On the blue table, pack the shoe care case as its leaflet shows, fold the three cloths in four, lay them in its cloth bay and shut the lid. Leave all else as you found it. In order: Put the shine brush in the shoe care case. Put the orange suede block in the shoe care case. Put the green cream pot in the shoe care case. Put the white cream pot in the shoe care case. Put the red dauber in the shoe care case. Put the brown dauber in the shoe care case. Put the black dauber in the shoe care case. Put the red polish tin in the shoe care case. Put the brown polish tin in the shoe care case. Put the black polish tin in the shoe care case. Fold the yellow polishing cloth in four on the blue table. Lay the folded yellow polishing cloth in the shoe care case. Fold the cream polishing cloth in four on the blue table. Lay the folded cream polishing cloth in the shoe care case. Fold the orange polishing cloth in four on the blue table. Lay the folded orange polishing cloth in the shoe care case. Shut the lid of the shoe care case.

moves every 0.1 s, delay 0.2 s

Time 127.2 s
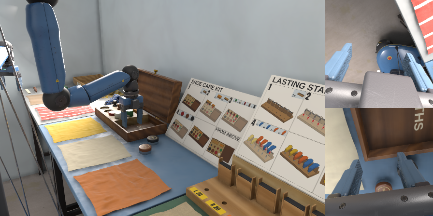C518 R465618545500600501584499554064e401571499 L287598635500600500598500479094e292563558

R521509461
R520513464
R517518470
R511522482
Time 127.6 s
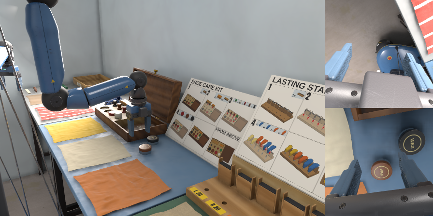C518 R475621527500600501584500554068e401571498 L287598635500600500598500479094e292563558

R506524492
R502522498
R500518500
R500510500
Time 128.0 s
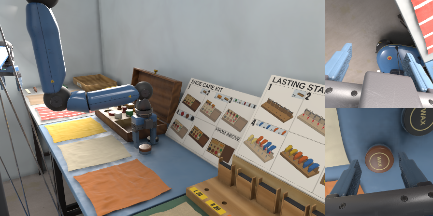C518 R480630518500600500584500554068e402571499 L287598634500600500598500479094e292563558

hold
hold
hold
R500500501500500500495
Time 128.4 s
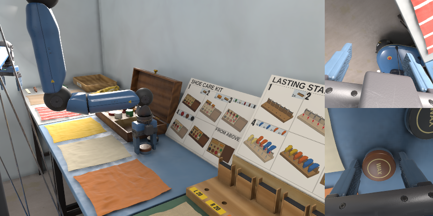C518 R480635518500600500584500554068e402571499 L287598635500600500598500479094e292563558

hold
R500499500
hold
R500500499500500500495
R500500500500500500495
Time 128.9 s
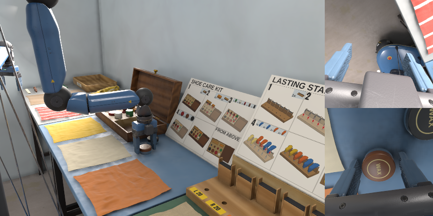C518 R480635518500600500584500554066e402571499 L287598635500600500598500479094e292563558

R500500500500500500495
R500500500500500500495
R500500500500500500495
R500499500500500500495
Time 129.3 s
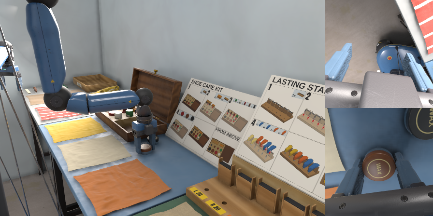C518 R480635518500600500584500554056e402571499 L287598635500600500598500479094e292563558

hold
R500500500500500500495
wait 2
R500493500
R500485500
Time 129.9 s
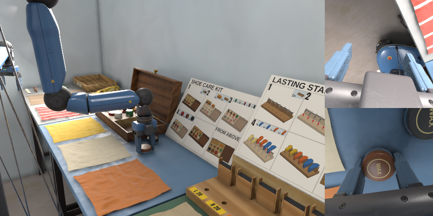C518 R480635518500600500584500554052e402571499 L287598635500600500598500479094e292563558

R498480502
R497479504
R494481510
R491485515
